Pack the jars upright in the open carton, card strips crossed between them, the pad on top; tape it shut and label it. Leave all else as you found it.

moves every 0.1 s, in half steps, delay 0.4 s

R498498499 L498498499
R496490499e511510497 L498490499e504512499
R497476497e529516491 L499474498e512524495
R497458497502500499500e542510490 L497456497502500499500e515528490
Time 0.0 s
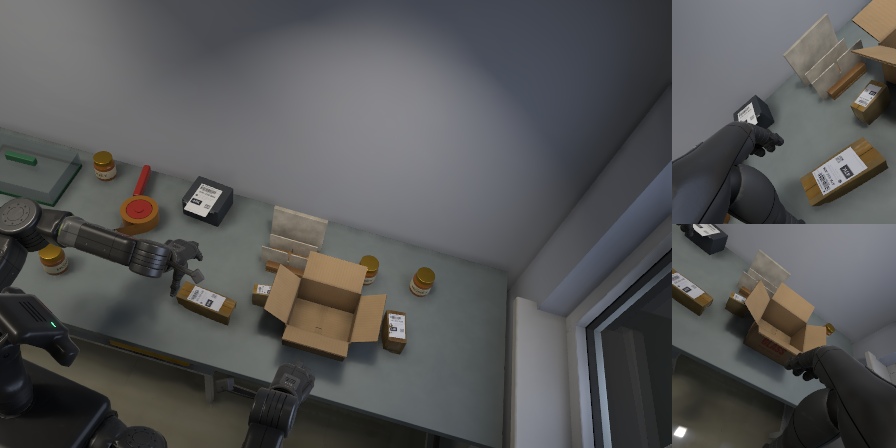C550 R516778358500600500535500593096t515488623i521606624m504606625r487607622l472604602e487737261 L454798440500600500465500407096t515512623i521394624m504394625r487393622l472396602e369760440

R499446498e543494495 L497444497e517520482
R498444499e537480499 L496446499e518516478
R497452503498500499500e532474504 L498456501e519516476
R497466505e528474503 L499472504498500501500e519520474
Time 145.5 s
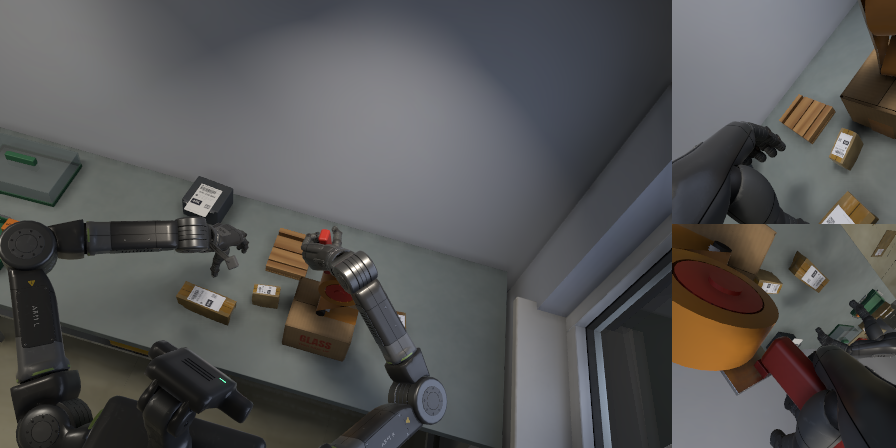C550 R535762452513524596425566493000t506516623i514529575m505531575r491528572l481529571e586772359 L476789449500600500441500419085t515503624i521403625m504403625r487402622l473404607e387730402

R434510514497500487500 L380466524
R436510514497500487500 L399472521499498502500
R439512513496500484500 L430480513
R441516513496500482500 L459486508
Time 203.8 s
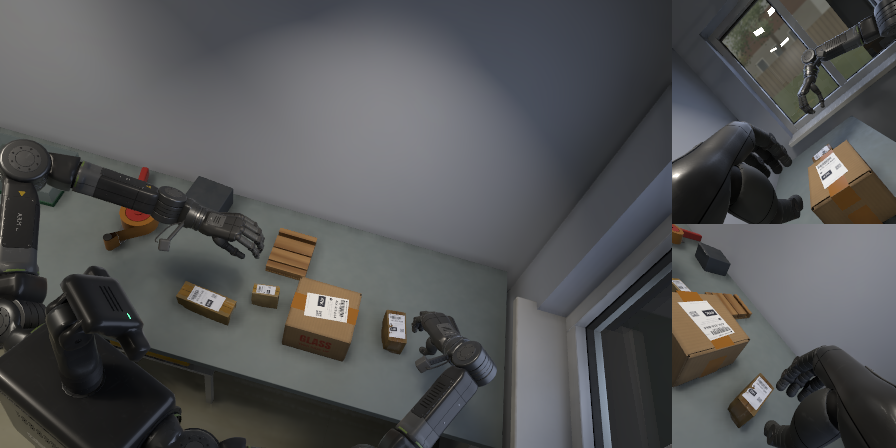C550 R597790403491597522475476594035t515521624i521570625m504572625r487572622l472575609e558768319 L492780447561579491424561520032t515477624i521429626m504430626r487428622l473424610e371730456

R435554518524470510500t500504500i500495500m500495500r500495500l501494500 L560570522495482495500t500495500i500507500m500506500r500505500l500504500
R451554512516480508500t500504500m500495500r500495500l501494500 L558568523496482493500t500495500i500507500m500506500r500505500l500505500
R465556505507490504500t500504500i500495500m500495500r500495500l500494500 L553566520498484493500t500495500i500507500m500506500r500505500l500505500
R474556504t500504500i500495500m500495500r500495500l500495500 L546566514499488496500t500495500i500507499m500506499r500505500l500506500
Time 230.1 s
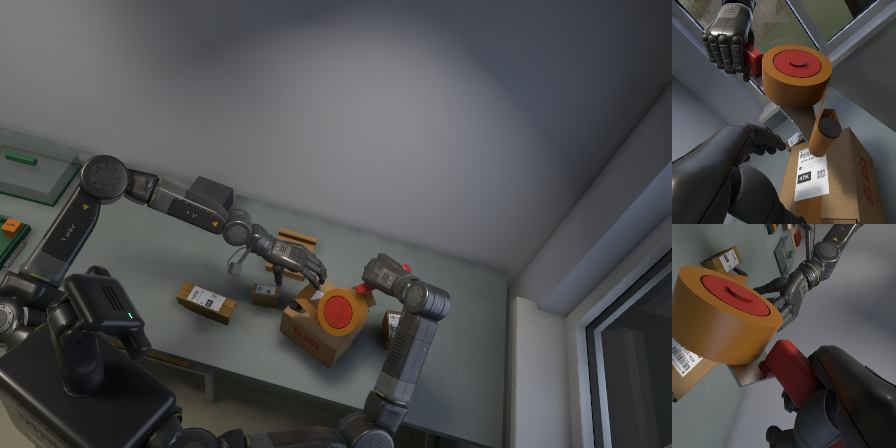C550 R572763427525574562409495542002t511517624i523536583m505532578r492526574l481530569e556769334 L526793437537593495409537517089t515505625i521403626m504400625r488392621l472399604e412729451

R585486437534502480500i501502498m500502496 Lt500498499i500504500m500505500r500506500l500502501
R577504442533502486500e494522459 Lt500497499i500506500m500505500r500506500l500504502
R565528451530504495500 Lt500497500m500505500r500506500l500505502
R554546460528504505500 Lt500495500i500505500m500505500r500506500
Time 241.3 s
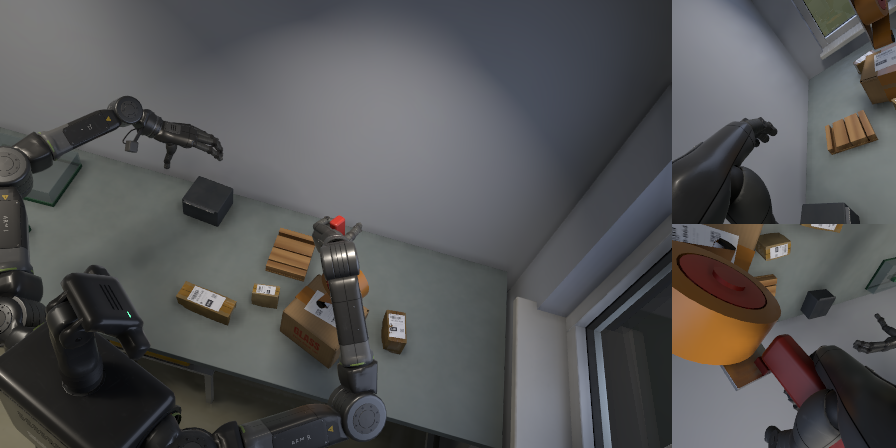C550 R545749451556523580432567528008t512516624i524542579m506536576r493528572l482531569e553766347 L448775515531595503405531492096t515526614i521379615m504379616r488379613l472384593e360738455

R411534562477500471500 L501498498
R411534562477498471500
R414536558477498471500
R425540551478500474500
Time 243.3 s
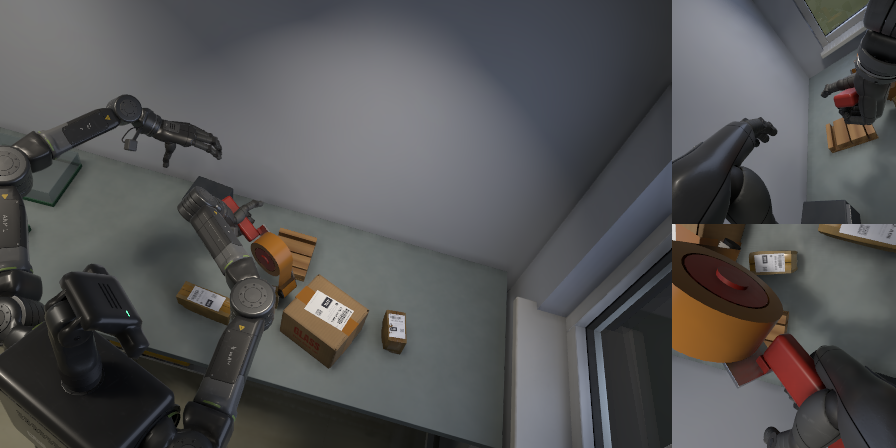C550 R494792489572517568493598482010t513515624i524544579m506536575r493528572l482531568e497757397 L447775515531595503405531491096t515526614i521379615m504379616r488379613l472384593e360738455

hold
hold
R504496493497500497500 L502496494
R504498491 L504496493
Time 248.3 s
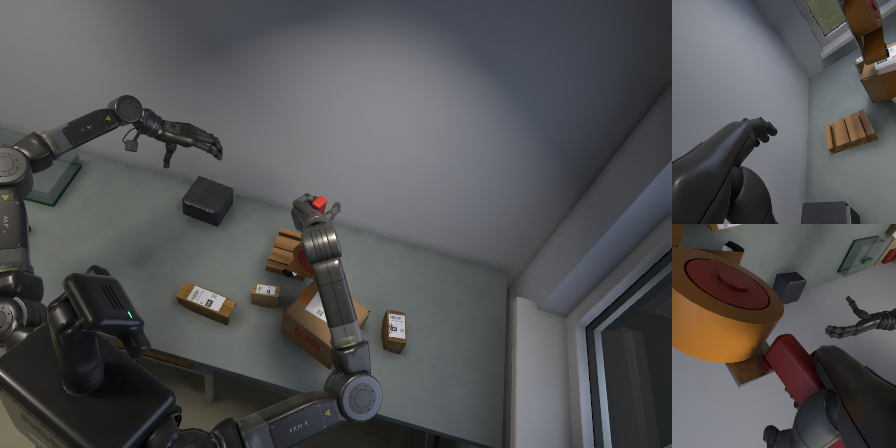C550 R536743459550520584420548536010t514516624i524546579m505538575r493528571l482530568e550760354 L448775515531595503405531491096t515526614i521379615m504379616r488379613l472384593e360738455

R455548523448500542500 L539478382504538509500
R444558525442498541500 L541478374504540509500
R436568516440498540500 L545478369504540509500
R433574509442498539500 L545476367504540509500
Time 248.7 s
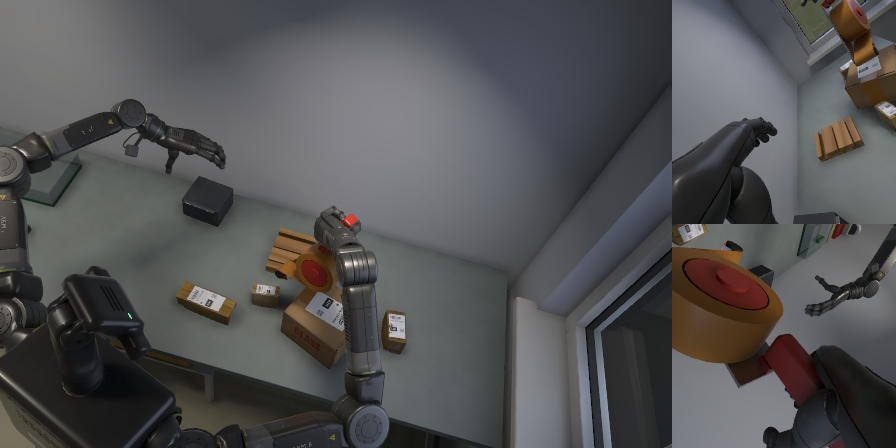C550 R543746453542536583410520537012t513515624i524546579m505538575r493529572l482530568e554767343 L452773505529596501404529502096t515526614i521379615m504379616r488379613l472384593e359737455

R432580501445498537500 L545476369504540509500
R429582494447498536500 L545476369504542509500
R425584487448498534500e471524534 L545478369502542509500
R425582480450498534500e474530528 L547476368502542509500
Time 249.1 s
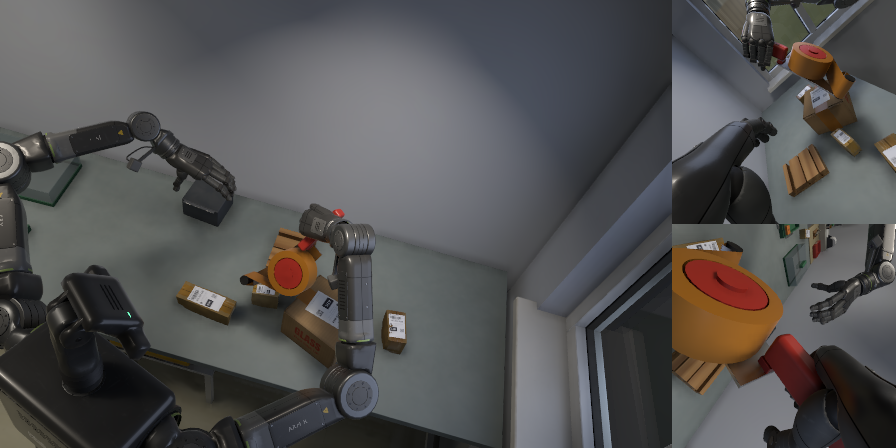C550 R532761457526574562405508531011t513516624i524546579m505538575r493529571l482530568e549763357 L460770480522598497407522529096t515526614i521379615m504379616r488379613l472384593e360732453

R424578474452498533500e476540521 L547476370504540509500e569460495
R425576470455498530500e475548516 L544478371504540509500e575460491
R427570471460498527500e476546512 L539480382504536507500
R435564473462498525500e479544509 L533484397502532507500
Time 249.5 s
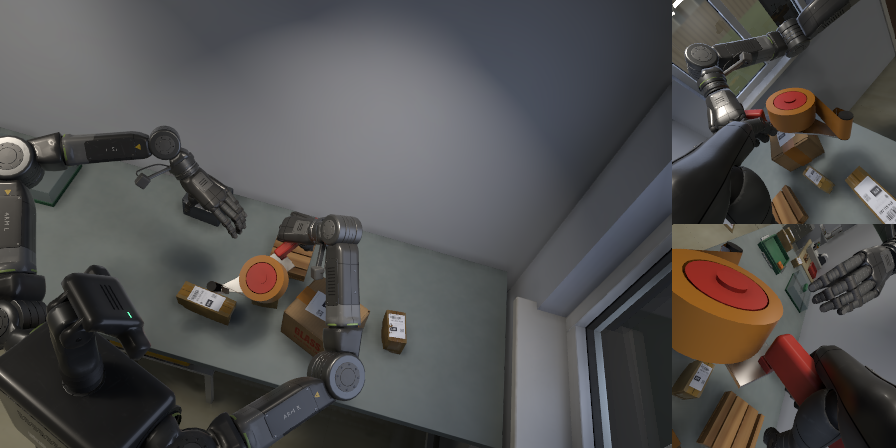C550 R517779455506595532404496529012t513515624i524546579m505538575r493529571l482530568e543766366 L469766455514599494418515555096t515526614i521379615m504379616r488379613l472384593e368726453

R451546481472500520500e482534506 L524486426501522504500
R470528488480500513500 L516490455499514502500
R485508494 L506494479500506500500
R493500496
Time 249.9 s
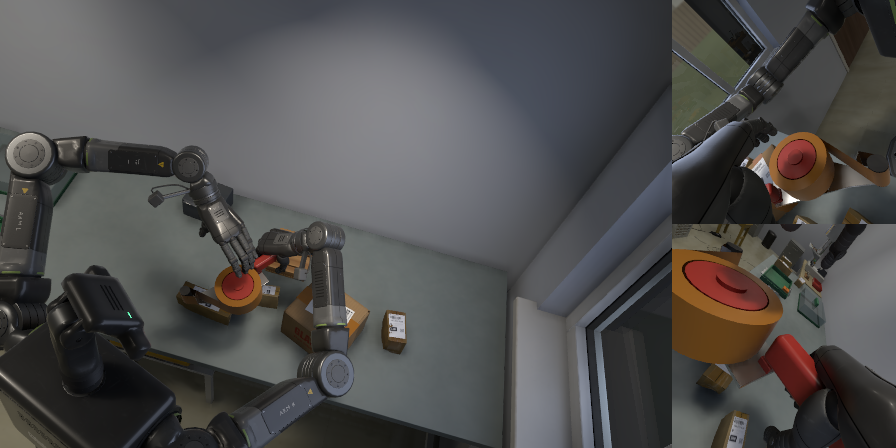C550 R501795448487599505406486531011t513516624i524546579m505538575r493529571l482530568e538774370 L477762431507600495434508575096t515526614i521379615m504379616r488379613l472384593e382719451

R499496498499500504500
hold
hold
hold
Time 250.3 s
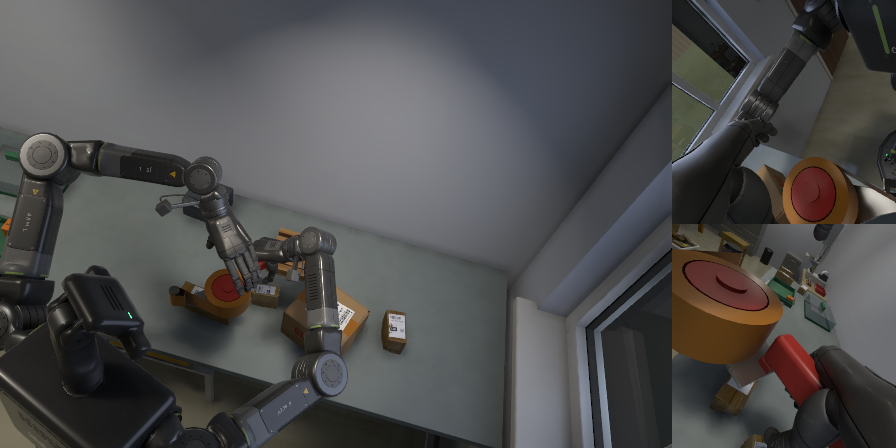C550 R496801446480598494407482532012t513515624i524546579m505538575r493529571l482530568e536779371 L480760422504600495441507580096t515526614i521379615m504379616r488379613l472384593e389716449

R499494498
R496494499 L498498501
hold
hold
hold
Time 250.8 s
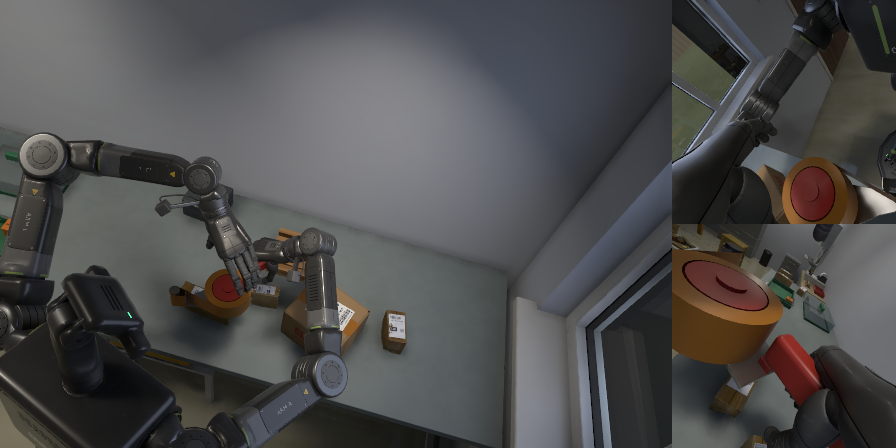C550 R496801446478597494407481532011t513516624i524546579m505538575r493529571l482530568e536780371 L480760422505600495441507580096t515526614i521379615m504379616r488379613l472384593e389716449

hold
L501512496
L502530494500498500500
L502550494500496500500
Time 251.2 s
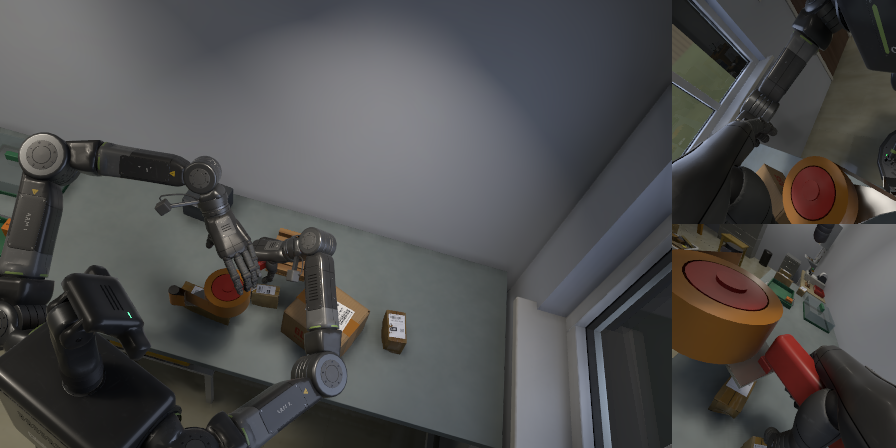C550 R495801446478597494407481532012t513515624i524546579m505538575r493529571l482530568e536780371 L480761423505600495441507580096t515526614i521379615m504379616r488379613l472384593e389716449

L503560495502494501500
L503560495
L501554496
L499548496
L499546498
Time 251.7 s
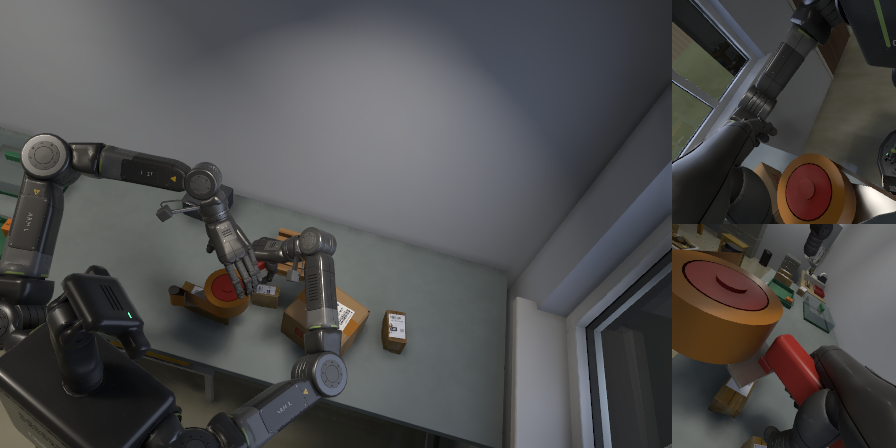C550 R495801446478597494407481532011t513516624i524546579m505538575r493529571l482530568e536780371 L480766422505600495440507580096t515526614i521379615m504379616r488379613l472384593e389718450

L499540498
L499530498
L499514498
hold
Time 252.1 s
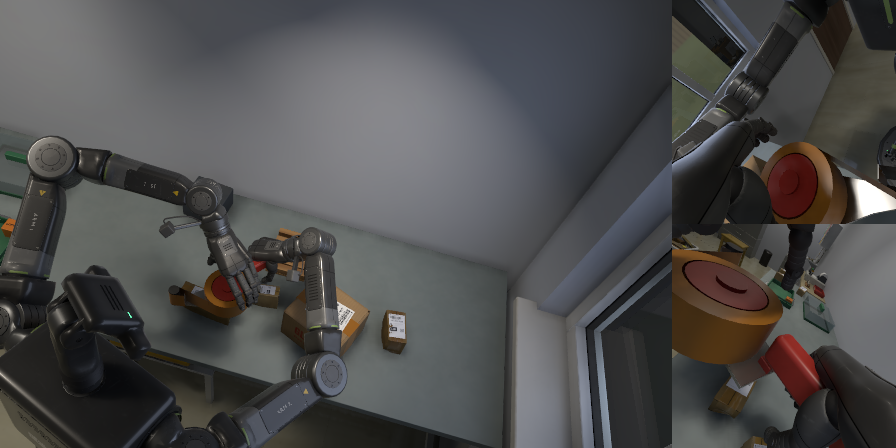C550 R495801446478597494407481532012t513515624i524546579m505538575r493529571l482530568e536780371 L481778422504600495438506579096t515526614i521379615m504379616r488379613l472384593e390722452

L499498498
hold
hold
Lt486499501i501506505m500509506r500510506l498508507
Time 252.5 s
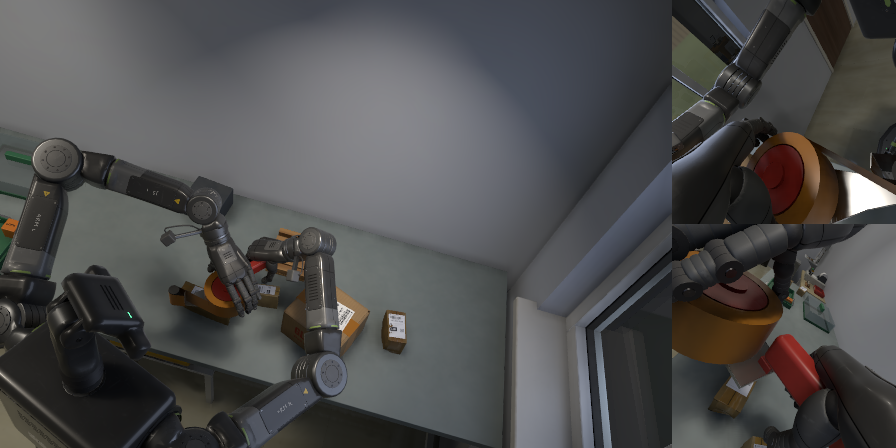C550 R495801446478597494407481532011t513516624i524546579m505538575r493529571l482530568e536780371 L481784422504600495438506579096t515526614i521379615m504379616r488379613l472384593e391724454

Lt487489506i501516507m500514505r499517506l498510508
Lt488480507i502517506m500515504r498517506l497514510
Lt493480504i501517505m499515503r498517504l495515508
Lt493491502i502517504m500513503r499517503l496515507
Lt496483503i503517504m499512503r500517502l499514506
Lt499478504i503518503m499513502r501517501l500506502
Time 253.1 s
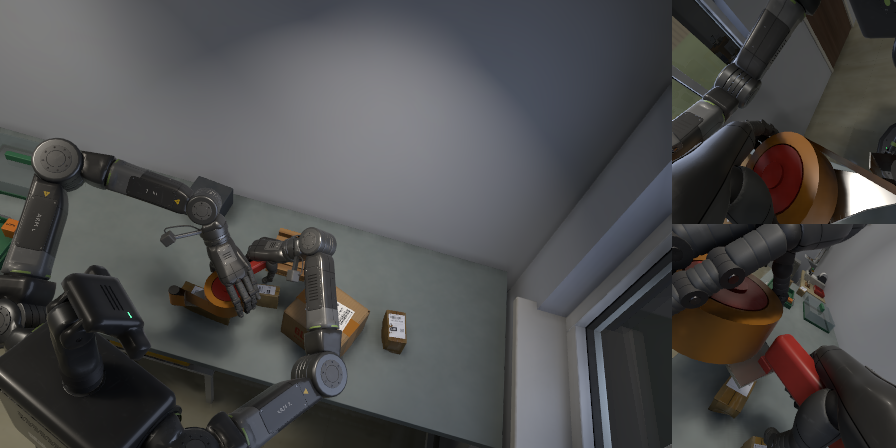C550 R495801446478597494407481532012t513515624i524546579m505538575r493529571l482530568e536780371 L481784422504600495438506579096t505523617i522385619m504386621r487387617l470390599e391724454

Lt502461507i502518503m499515502r501517500l500502501
Lt499465505i501518503r500517500l501502500
Lt500466505l502505501
hold
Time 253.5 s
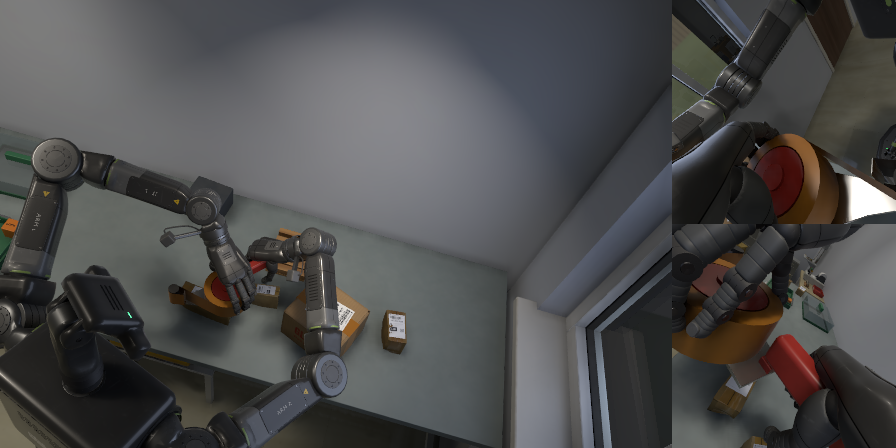C550 R495801446478597495407481533011t513516624i524546579m505538575r493529571l482530568e536780371 L481784422504600495438506578096t500519618i523395622m504396623r485403621l467411610e391724454

Ll502507501
Ll503507501
R499498498500500500500t498503500i500500499m500501498r500500498l501499499
Rt500499500i500501500m500500499r500499500l500499500
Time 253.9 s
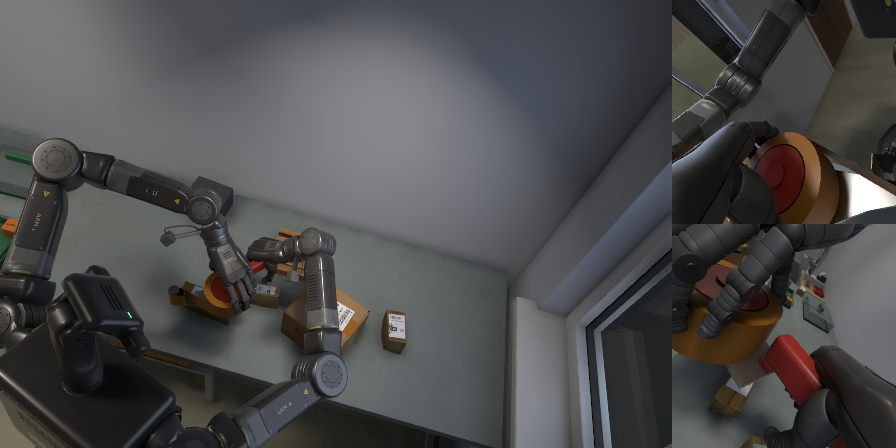C550 R495801446478598495407481532012t513515624i524546579m505538575r493529571l482530568e536780371 L481784422504600495438506578096t502514620i524394621m504395624r485403621l468415610e391724454

Rt500498500m500501500r500501500l500500501
R501496498t499498500i500501500m500501500r500502500l500501501
Rt498499500i500501500m500502500r499502500l500501501
Rt498498501i500501503m500502504r499502504l499502504
Rt501489501i496512531m500519532r496519532l495521531
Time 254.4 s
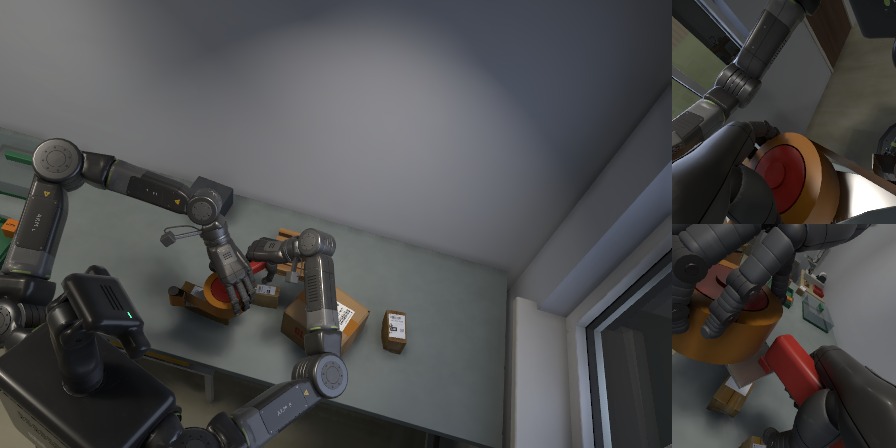C550 R495801446479598496407481532013t514513624i523546580m505538576r493528572l481530568e536780370 L481784422504600495439506579096t503515620i525394621m504395624r484403621l468417611e391725454

Rt500483500i495536544m499546546r495556546l494538540
Rt499479497i497544538m499558540r495563540l493553532
Rt500483496i500541516m499541519r499554519l495551507
Rt501488496i502524502m500521504r501528503l499531496
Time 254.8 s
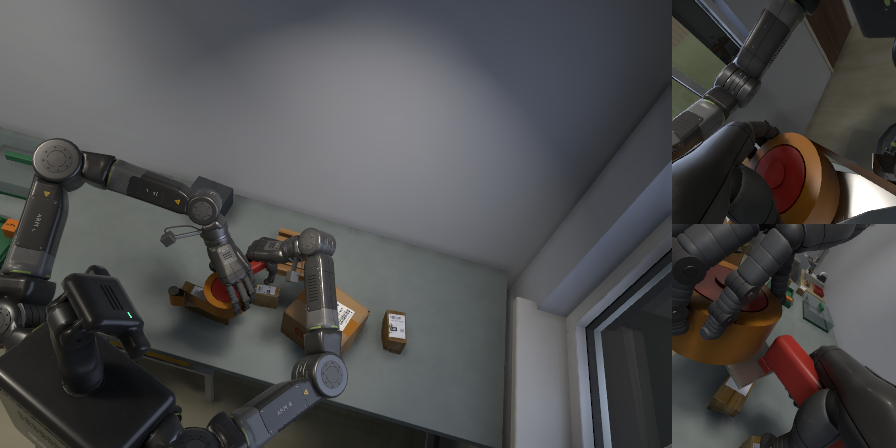C550 R495801446479598495407482532021t514508624i523547582m505539579r492530575l479531572e536780371 L481784422504600495439506579096t503515620i525394621m504395624r484403621l468417611e391725454

Rt501494497i502515498m500512500r501513500l501516495
Rt500502501i502499499m500496500r500498499l501500501
Rt499506503i501490500m500496500r500491499
Rt499507503m500495500l500498501
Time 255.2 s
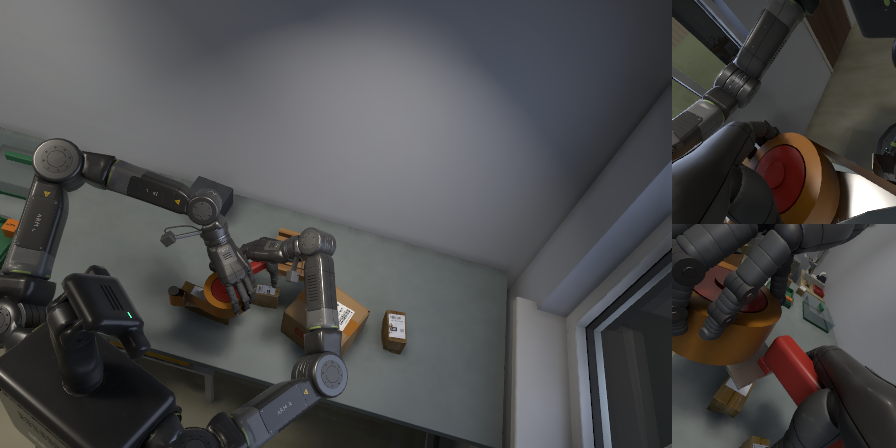C550 R495801446479598495407481532095t515484622i519594627m504594625r487596623l472589609e536780371 L481785422504600495439506579096t503515620i525394621m504395624r484403621l468417611e391725454

Ri500497500m500496500r500497499l500498501
Rt500505502i500502500m500500499r500495500l500497501
Rt500515504i500497501m500497500l500497501
Rt500530505i499487501m500494500
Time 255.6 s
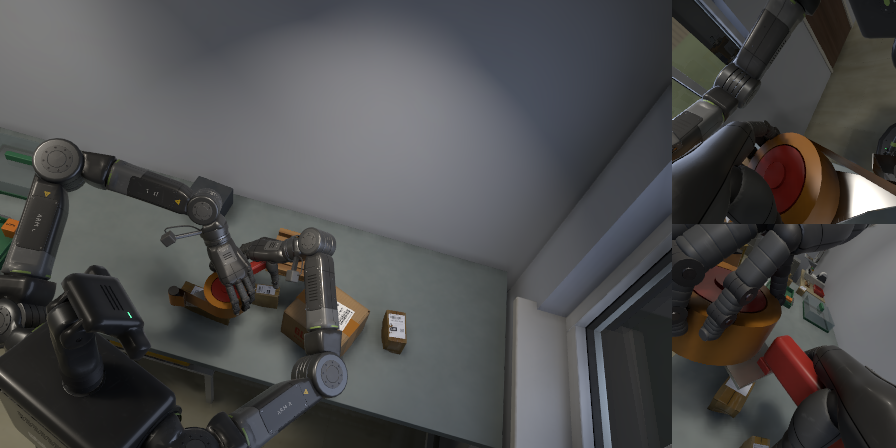C550 R495801446479598495407482532096t515483621i521594626m504594626r488595622l473594607e536780371 L481785422504600495439506579096t503515620i525394621m504395624r484403621l468417611e391725454

Rt501545502i499478499m500489499
Rt501540499i499482499
Rt501534493i500481496m500486498r500498500l500498501
Rt498478497i501517500m500508501r500502500l500501500
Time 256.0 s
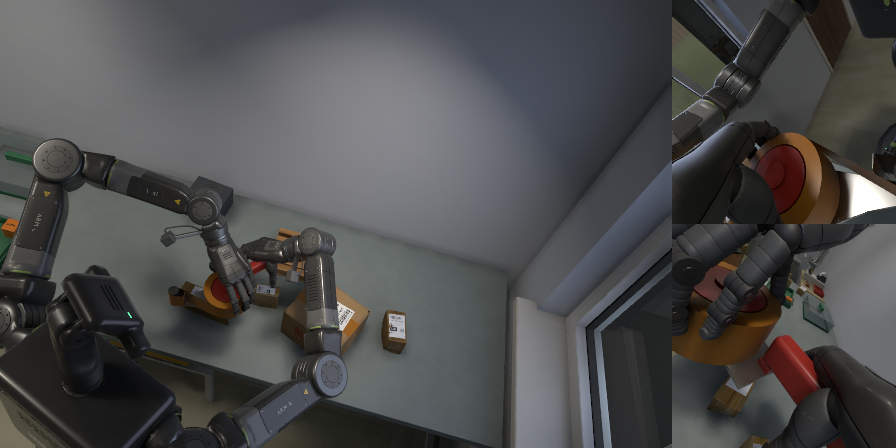C550 R495801446479598495407481532084t516492624i521591626m504592625r488590622l472591608e536780371 L481785422504600495439506579096t503515620i525394621m504395624r484403621l468417611e391725454

Rt497467496
Rt496461496
Rt497476495m500504500
Rl500501500
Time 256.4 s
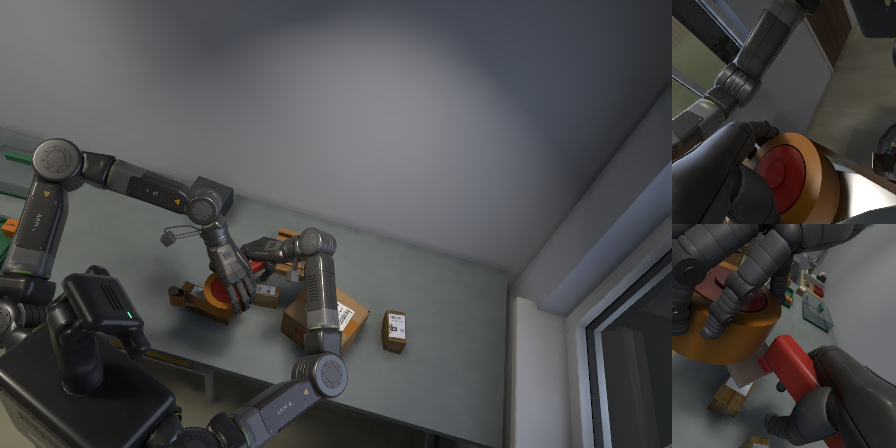C550 R495801446479598495407481532026t518532625i520567624m504578624r488589622l472591609e536780371 L481784422504600495438506578096t503515620i525394621m504395624r484404621l468417611e391725454

Rt500497499
R501488498t500502501
R504472499t501506501
R510448501t500506501
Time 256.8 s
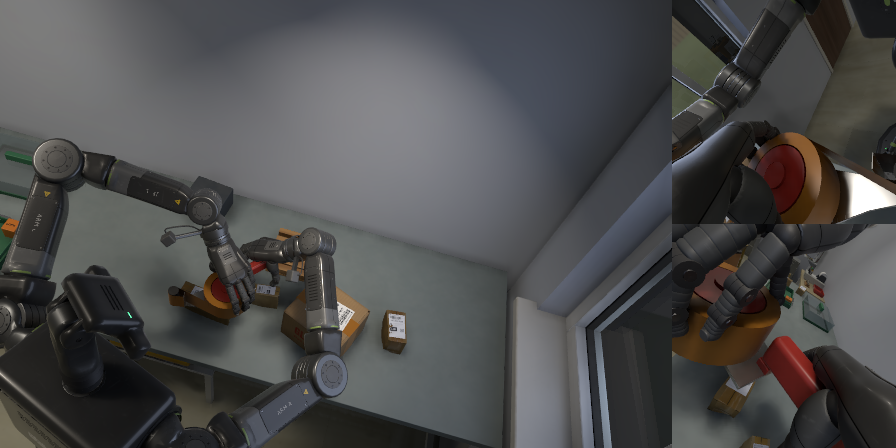C550 R495800446479598495407481532085t514490621i521590626m504591625r488591622l472592608e536780371 L481785422504600495438506579096t503515620i525394621m504395624r484404621l468417611e391725454

R514426502t501509502
R521416497500502500500t501509503
R531420492500506500500
R556446475501514498500e530470471 L492496506501498498500
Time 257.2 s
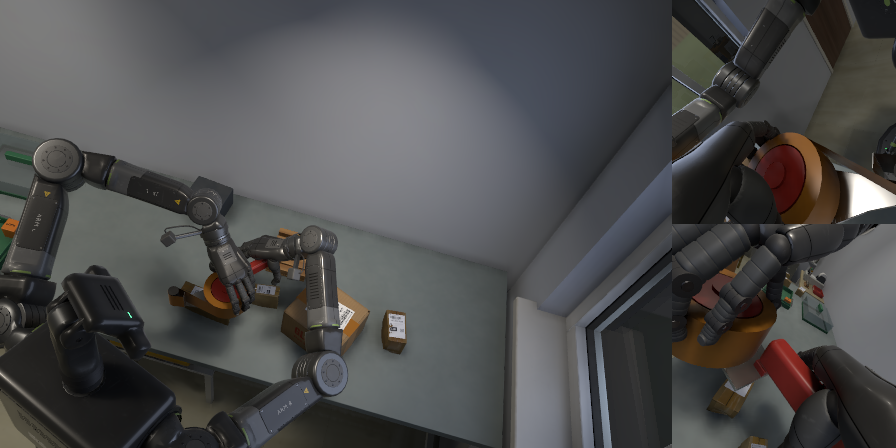C550 R496797446479598495407481532084t514492621i521591626m504591625r488591622l472592608e536779371 L481785422504600495438506579096t504515620i525394621m504395624r484404621l468417611e391725454

R586474456502526499500t500502501 L482498520501494498500
R609498438503534497500t500501500 L464502542500488500500
R615506431501538496500 L446502564500482500500
R620510428501540496500m500494500 L428504585500476500500t500465505
